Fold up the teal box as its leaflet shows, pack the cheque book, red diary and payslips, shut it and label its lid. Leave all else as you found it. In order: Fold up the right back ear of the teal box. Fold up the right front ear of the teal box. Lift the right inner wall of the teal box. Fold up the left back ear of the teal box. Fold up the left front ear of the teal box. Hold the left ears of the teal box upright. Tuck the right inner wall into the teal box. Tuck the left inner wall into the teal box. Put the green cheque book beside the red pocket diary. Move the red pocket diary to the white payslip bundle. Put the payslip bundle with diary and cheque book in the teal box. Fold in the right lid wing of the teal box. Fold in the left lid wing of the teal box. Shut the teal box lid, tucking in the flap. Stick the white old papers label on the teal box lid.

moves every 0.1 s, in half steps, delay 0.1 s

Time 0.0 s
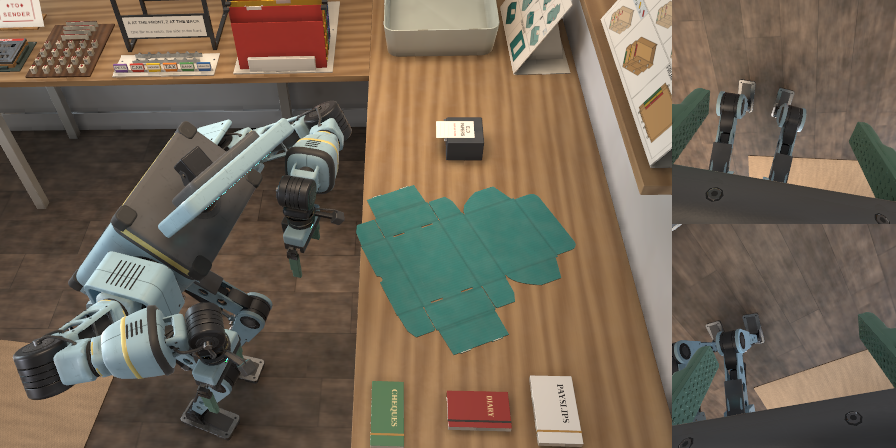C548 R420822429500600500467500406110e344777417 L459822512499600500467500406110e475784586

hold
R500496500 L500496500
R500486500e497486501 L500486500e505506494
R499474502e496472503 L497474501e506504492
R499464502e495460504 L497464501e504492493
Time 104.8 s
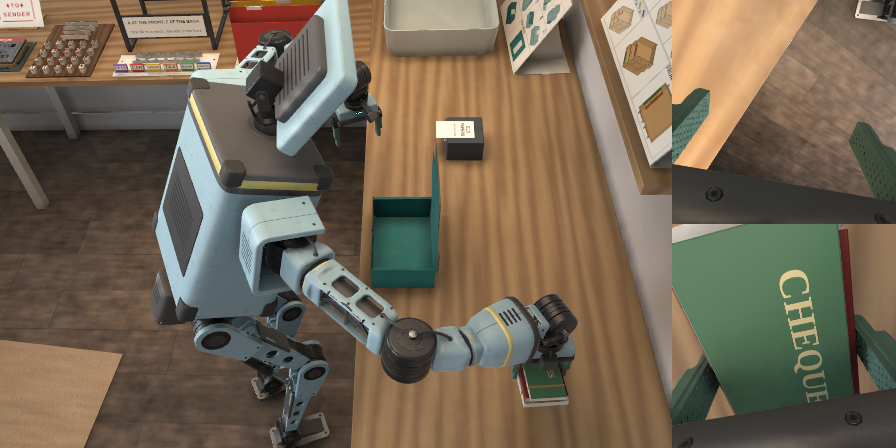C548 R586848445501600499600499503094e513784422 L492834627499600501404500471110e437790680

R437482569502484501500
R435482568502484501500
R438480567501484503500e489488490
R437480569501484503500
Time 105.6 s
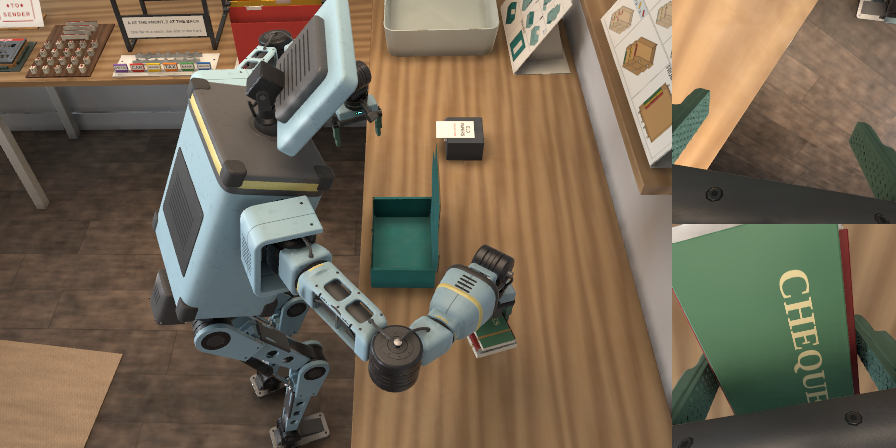C548 R560841473500600500597500526094e507781417 L492834627499600501404500471110e437790680

hold
hold
B498501496
B493503485
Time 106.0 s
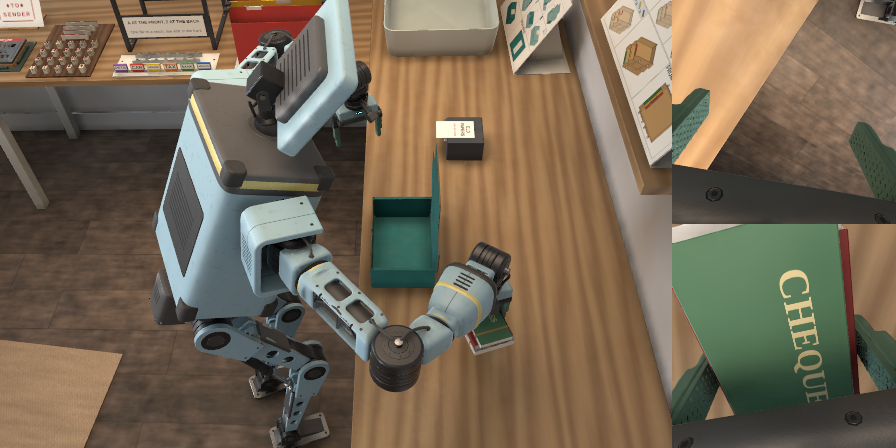C548 R559841474500600500596500526094e507781417 L492834627499600501404500471110e437790680

R498498499 B485506469
B477509454
B472511442
B468513434
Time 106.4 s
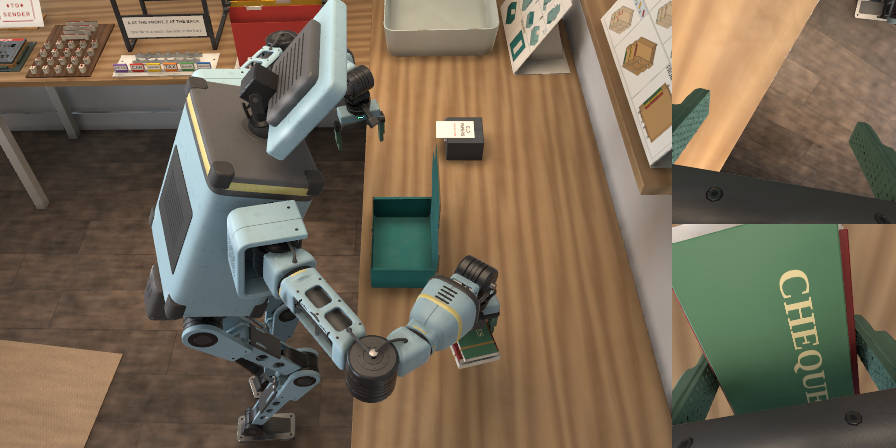C548 R548841463500600500598500518094e491781410 L494834621499600501402499479110e443790678

B466514430
B467514430
B469513434
B473511443
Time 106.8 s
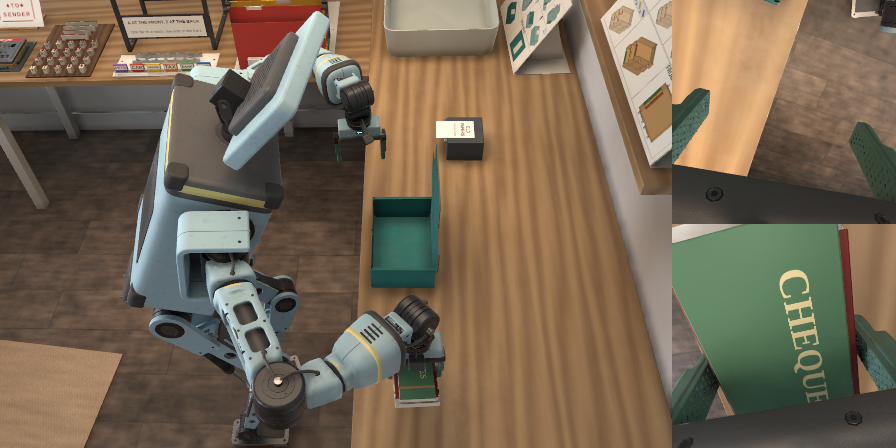C548 R514841439500600500600500498094e449781399 L494834605500600501400500499110e456790671

B479509455
B486506470
B493503486
hold
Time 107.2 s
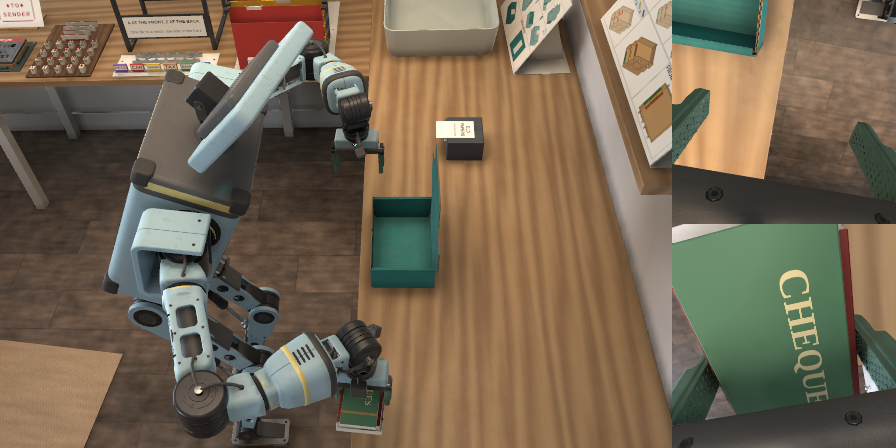C548 R489841428501600500599499484094e418781397 L492834595500600501401500513110e464790665

hold
hold
hold
hold
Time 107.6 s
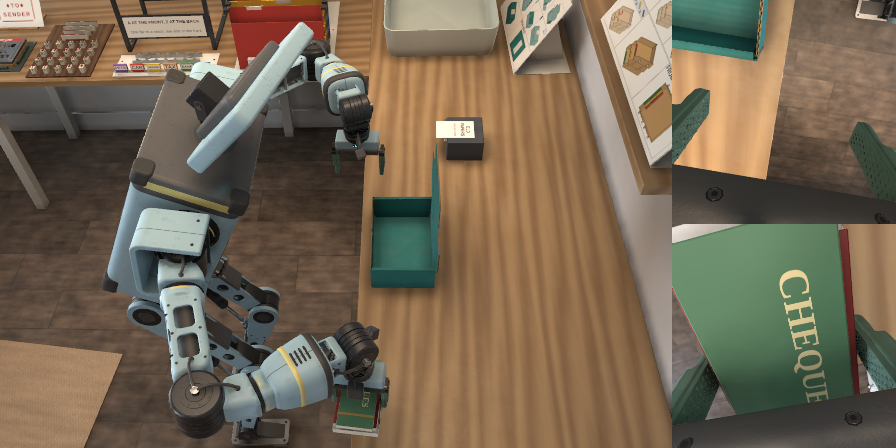C548 R489841427500600500599500483094e418781397 L492834594500600501401500514110e464790665

R509498543
R521498585500498500500
R526498606500496500500
R525498603500496500500
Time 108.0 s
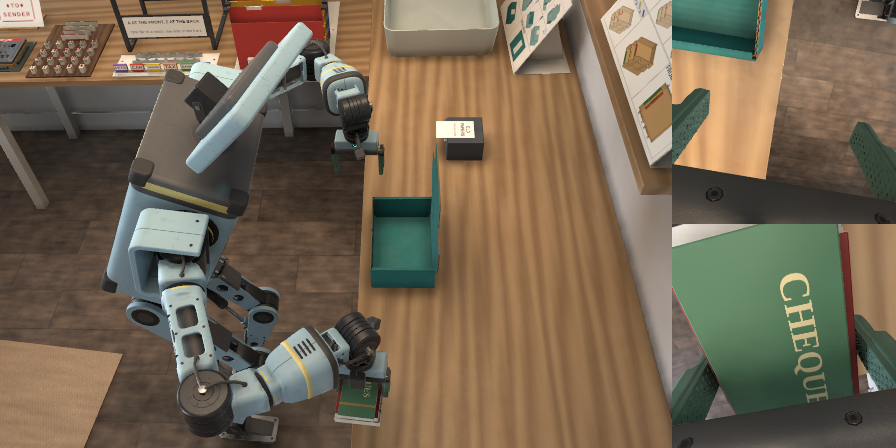C548 R491841436500600500599500484094e423782399 L492834594500600501401500514110e464790665

R523500602e575506533
R523498602500498500500
R523498602
R523498602501496498500
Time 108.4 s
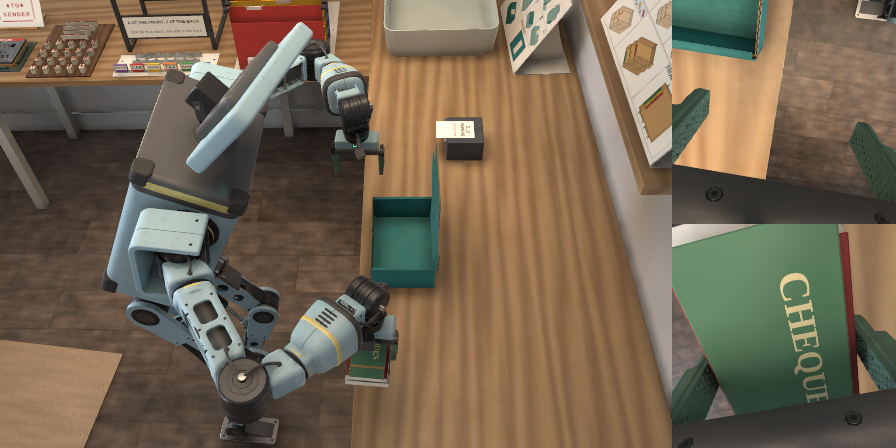C548 R496842458500600499599500486094e440784406 L492834594500600501401500514110e464790665

R524500601
R524498601502498501500e573504563
R523498602502498501500e570502568
R525498603500496500500e568502574
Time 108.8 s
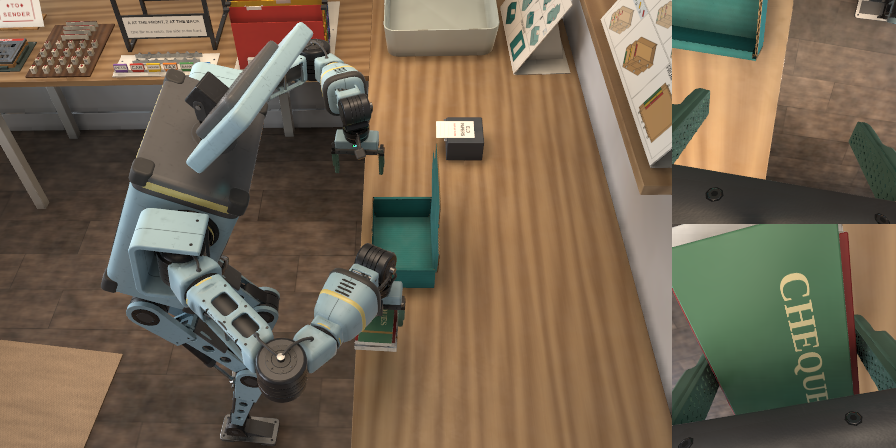C548 R501842480500600500599500488094e456787418 L492834594500600501401500514110e464790665

R524500601e563502578
R524498601501498498500
R524498601501498498500
R522498600
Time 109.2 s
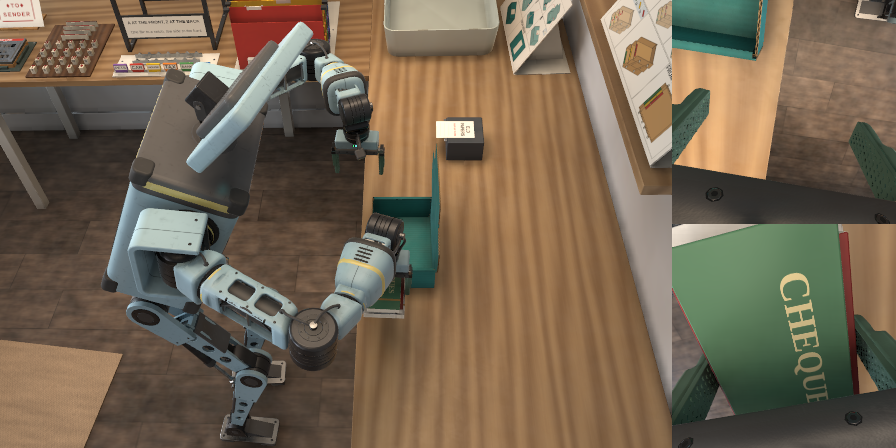C548 R507842502500600500599500490094e470787435 L492834594500600501401500514110e464790665

R522498601500496500500
R523500602
R523500602501498498500e530496599
R524498601501498498500e522492600
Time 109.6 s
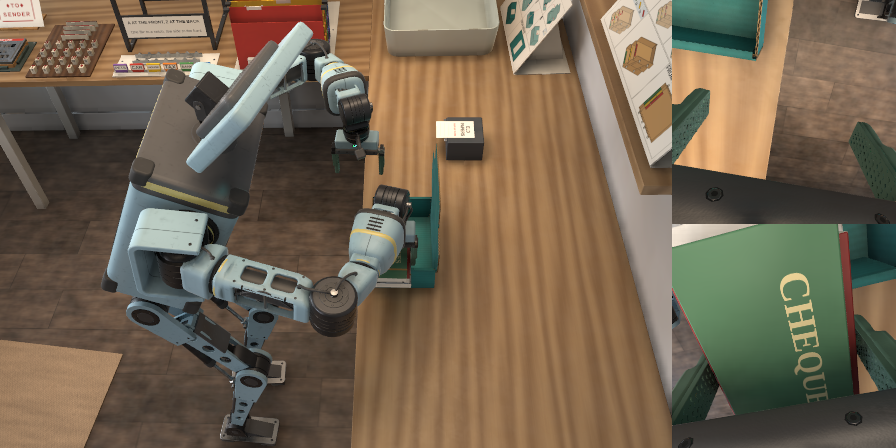C548 R512842524499600499600501492094e479789455 L492834594500600501401500514110e464790665

R524498601e516494603
R525504599501496498500e507502603
R523526591e501510602
R518542577e493516591
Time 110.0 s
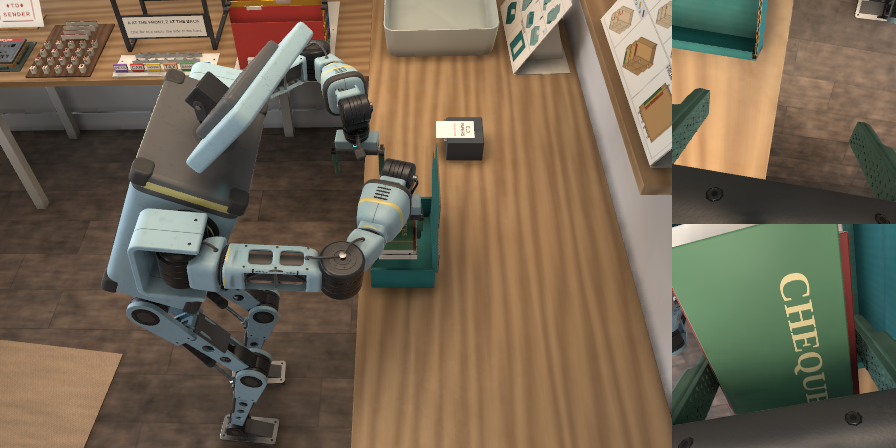C548 R517843546500600500600500493094e482788477 L492834594500600501401500514110e464790665

R510534546e493514553
hold
hold
hold
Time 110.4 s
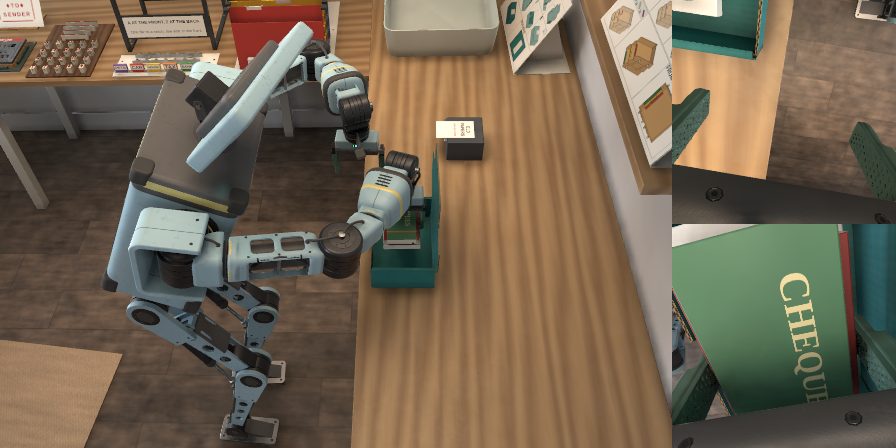C548 R519850557500600500600500494094e481791490 L492834594500600501401500514110e464790665

hold
hold
R500526500
R500554500
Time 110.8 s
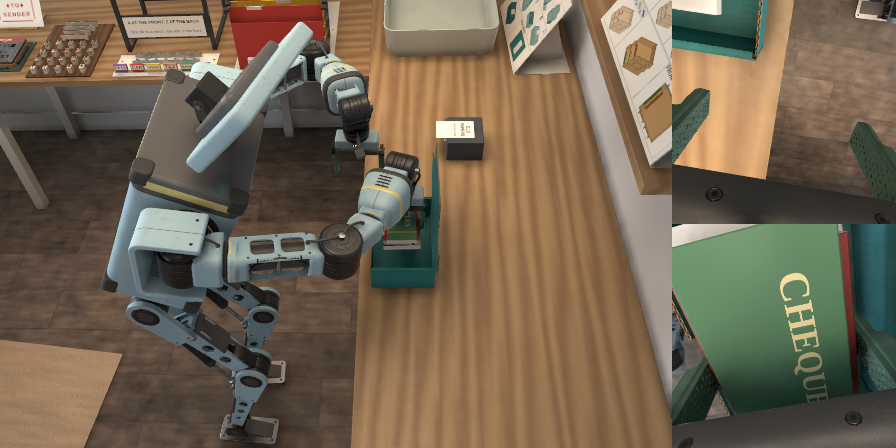C548 R519849557500600500600500494094e481791490 L492834594500600501401500514110e464790665

R500568500
R502562501
R499556502
R497548501
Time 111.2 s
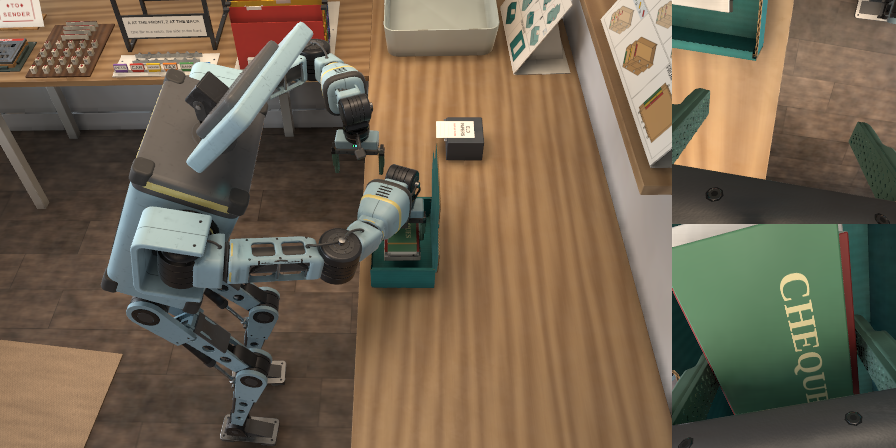C548 R520863557500600500600500494094e479798492 L492834594500600501401500514110e464790665

R500536500
R501526498
R500514500
R500504500500500500512
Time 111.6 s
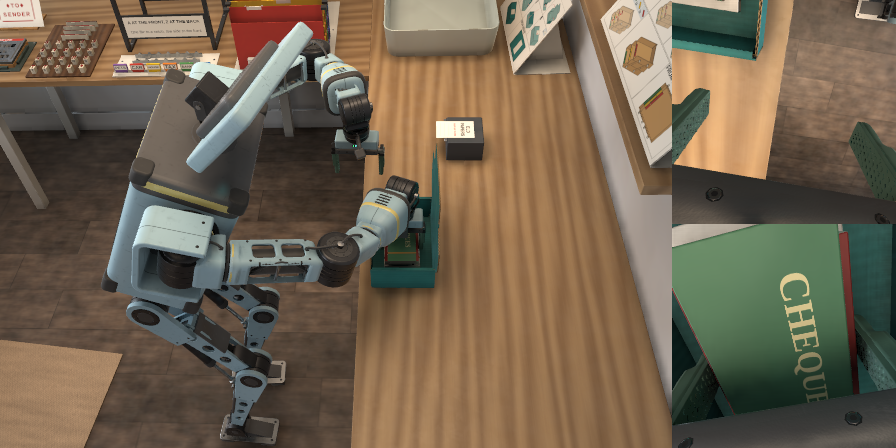C548 R520872557500600500600500494094e478803493 L492834594500600501401500514110e464790665

R500498500
hold
hold
hold
hold
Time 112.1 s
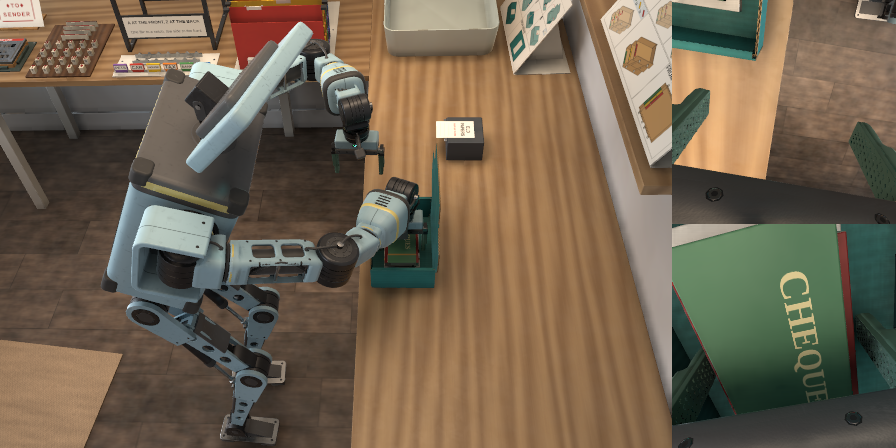C548 R520872557500600500600500494106e477803493 L492834594500600501401500514110e464790665

R500456500e509472491 L521474499488498501460
R500412500500500500460e516448481 L543450500477498501460
R500390496502500501460 L552438500472498501460
R497400485506500501460 L552440500471498503460
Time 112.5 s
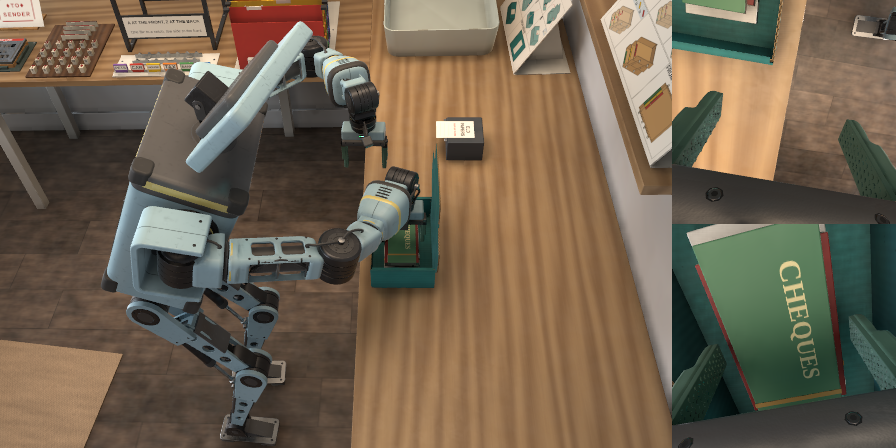C548 R519860557500600500600500494090e479797492 L498827594499600490401500513085e463788667

R494416459516500499467 L553440498471498503473
R490436432525500500500 L551440497473498504500
R490446416531500501500 L551438497474498502500
R489452413533500501500e478502360 L553438498472496501500
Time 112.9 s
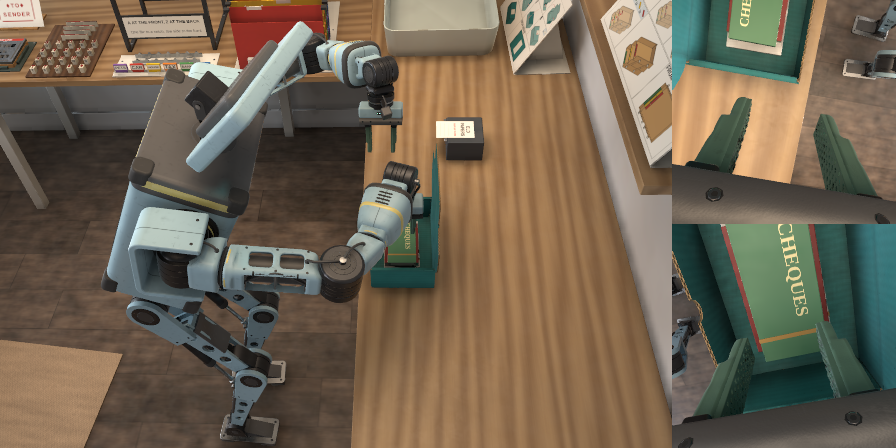C548 R518843546501599514600499494049e481791474 L509814594496595470401500511050e463786667

R488454415534500500500 L550440499472496501500
R489452413534500500500 L551438502471498503500
R496452412534500500500 L553438498472498501500
R507454413534500500494 L557444498474496502494e523488478
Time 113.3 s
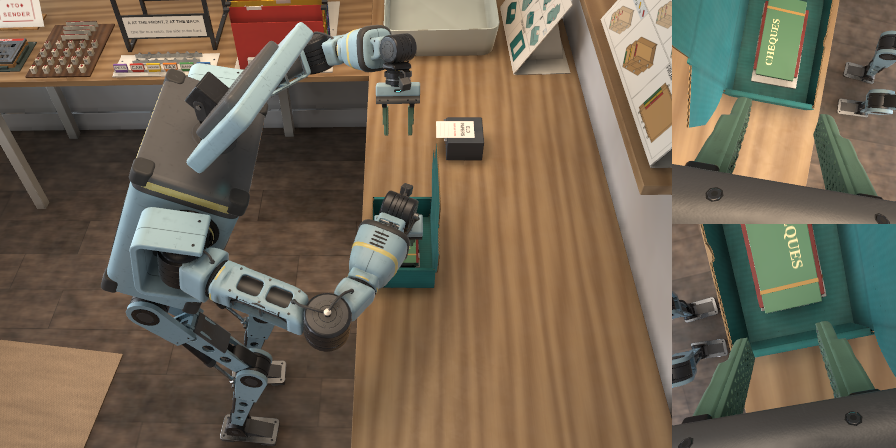C548 R516832527502592538600500494049e474793445 L520800594495586450400500509050e466785665

R530456421534500500500 L564456498474496502500e528488472
R551458428537500499500 L570466496474498502500
R569464437537500499500 L570490487478498502500
R577468443534500500500 L563508479483498502500
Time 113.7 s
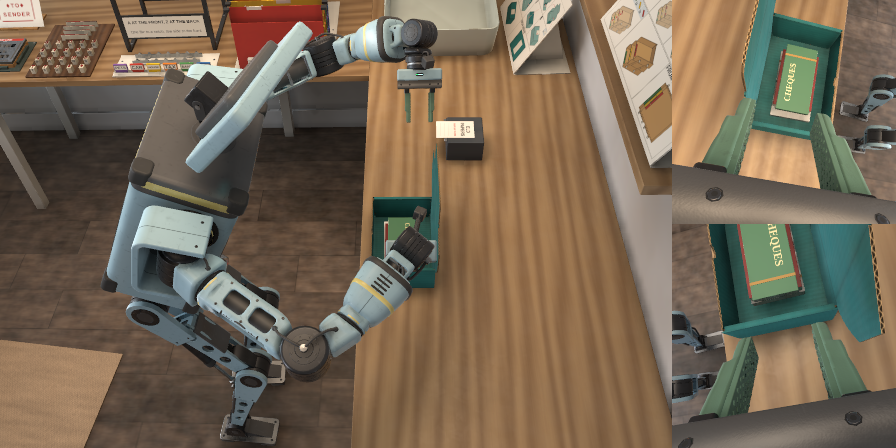C548 R523823510503579561600500494043e464795429 L534791592495575434400499507044e472783658

R573482464530500500500 L539526468490498502500
R560500489523502499500 L515536463496498500500
R535522523514502498500 L501540460
R513540548e513518527 L495540461
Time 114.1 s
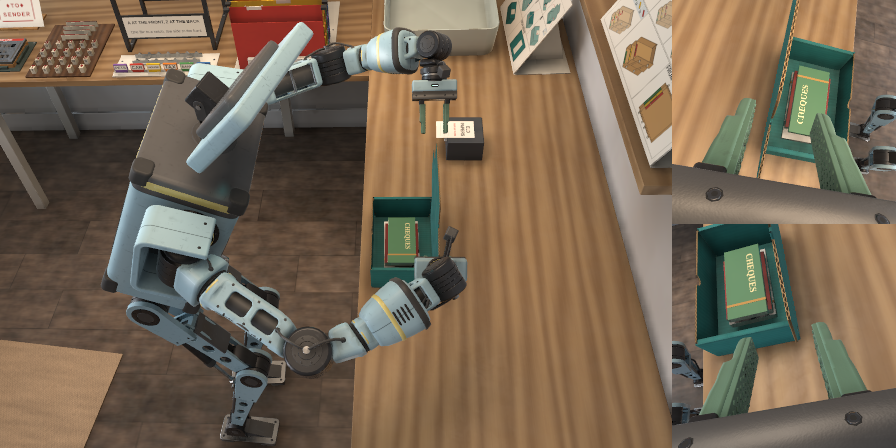C548 R538820504504565576600501494043e465799432 L541797585495570429400499506044e477786651

R503548558 L496540460
R502544553 L499538463
R501528532 L499524477
R501510512
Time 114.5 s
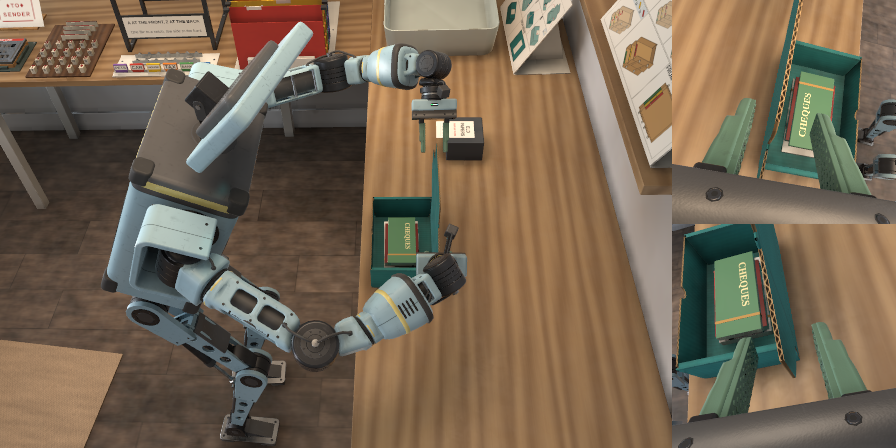C548 R539829516504564577600501494043e468803438 L540805577495571429400499506044e477791649

hold
hold
R500500500500500500460 L500500500500500500460
R500500500500500500460 L500500500500500500460
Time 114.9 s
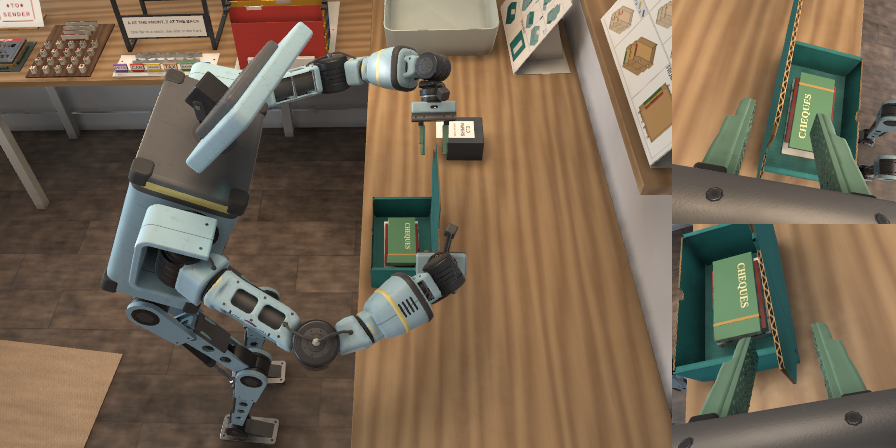C548 R539830516504564577600501493043e468804439 L540806577495571429400499506044e477792649

R500500500500500500460 L500500500500500500460
R500500500500500500471 L500500500500500500472
hold
R500500500
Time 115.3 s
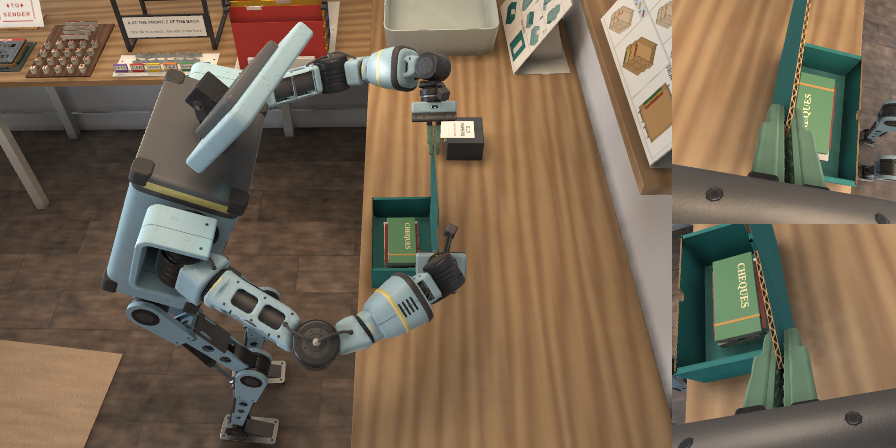C548 R539830516504564577600501494002e468804439 L540806577495571429400499506003e477792649

hold
hold
L494500499499500484500e484500523
L489500499499502468500
L487500500498502461500
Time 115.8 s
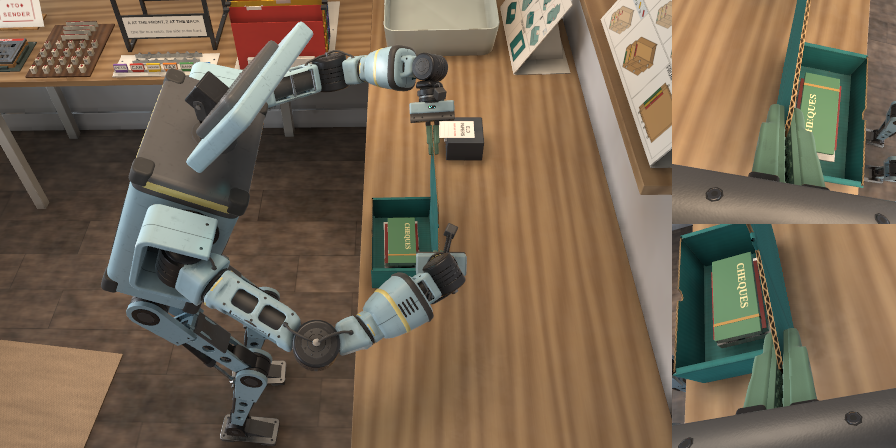C548 R539830516505564577600500494002e468804439 L540806577501570429400507505002e476792651

L487500500498502461500
L488500501498502461500
L488502501498500461500
L488502501499500459500
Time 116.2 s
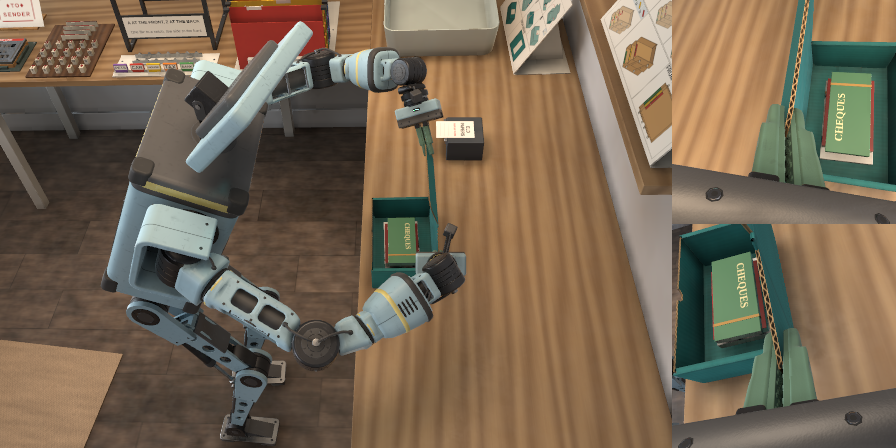C548 R539830516505564577600500494002e468804439 L537806577520566428406535506002e468795660

L488502501499502459500
L488502501499502459500
L491504500496502460500e459508531
L491506500496502460500
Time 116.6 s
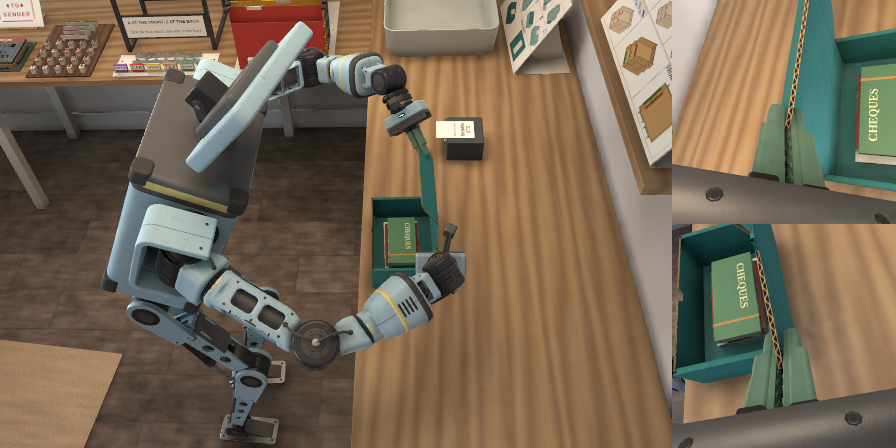C548 R539830516505564577600500494002e468804439 L535808577539557427420560505002e460798667

L489506499498502461500
L489504499498502461500
L491506500497502458500
L491508500497504458500
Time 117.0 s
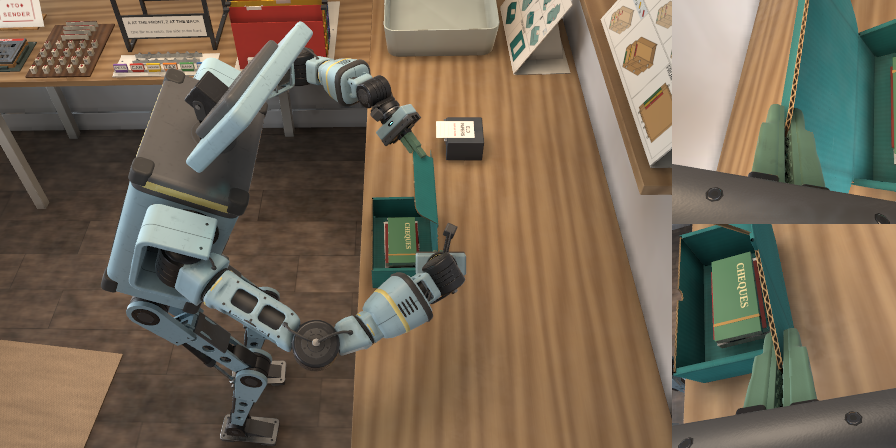C548 R539830516505564577600500494002e468804439 L533810577553542427441580503002e452800672

L491508500496504460500
L492508498496502460500
L492508498498502461500
L493508496498504461500
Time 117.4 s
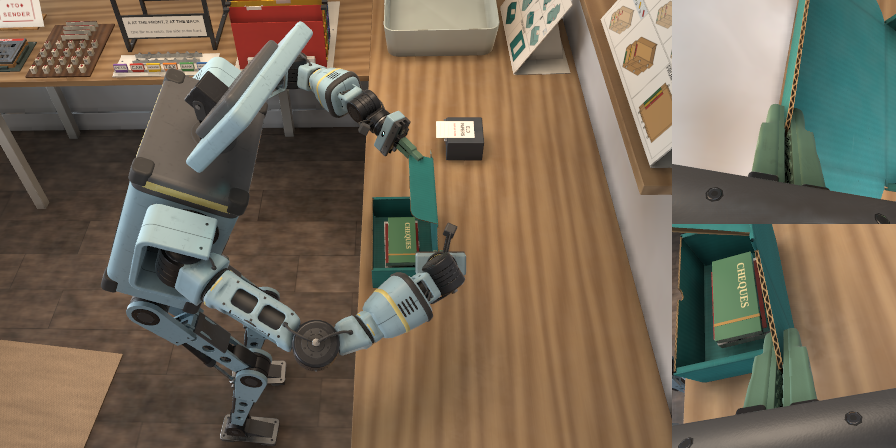C548 R539830516505564577600500494002e468804439 L532812578563524426466594502003e445804675

L495510497497504458500
L495510497497504458500
L495510497498502461500
L495510497498502461500
